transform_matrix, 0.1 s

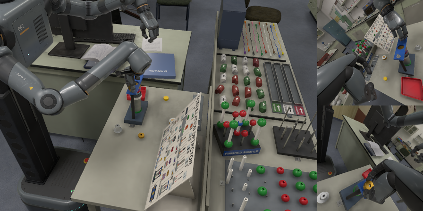R 527 11 223, 0 1 -100, -50 87 1, 22, tips 18 27 123, 25 66 125, 6 65 125, -14 42 57. L 546 292 312, 0 0 -100, -77 64 -1, 11, tips 17 -27 107, 26 -65 109, 6 -44 75, -13 -40 66. Base. Camera 814 -923 958, -13 74 -66, 98 18 2
right matrix: -0.865 -0.502 0.003 0.527 -0.501 0.865 0.009 0.011 -0.007 0.006 -1.000 0.223; gripper: 0.022; thumb: 0.018 0.027 0.123; index: 0.025 0.066 0.125; middle: 0.006 0.065 0.125; ring: -0.014 0.042 0.057
left matrix: -0.643 -0.766 0.005 0.546 -0.766 0.643 -0.003 0.292 -0.001 -0.006 -1.000 0.312; gripper: 0.011; thumb: 0.017 -0.027 0.107; index: 0.026 -0.065 0.109; middle: 0.006 -0.044 0.075; ring: -0.013 -0.040 0.066
base: 0.000 0.000 0.000

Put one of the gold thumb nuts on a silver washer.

right matrix: -0.967 -0.254 0.006 0.527 -0.254 0.967 0.008 0.011 -0.007 0.006 -1.000 0.223; gripper: 0.007; thumb: 0.019 0.038 0.121; index: 0.025 0.061 0.123; middle: 0.006 0.060 0.123; ring: -0.013 0.042 0.057
left matrix: -0.643 -0.766 0.005 0.546 -0.766 0.643 -0.003 0.292 -0.001 -0.005 -1.000 0.312; gripper: 0.012; thumb: 0.017 -0.026 0.107; index: 0.025 -0.065 0.109; middle: 0.006 -0.044 0.074
